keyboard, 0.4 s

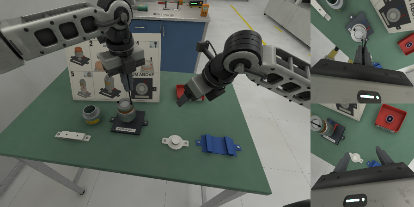R 113 319 325, -23 91 36, 83 -1 55, 78. L -88 300 356, 0 100 -1, 83 0 56, 3. Base. Head -12 47. Camera 500, 0 73 68, 100 0 0

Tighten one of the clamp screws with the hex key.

L> q48 x3
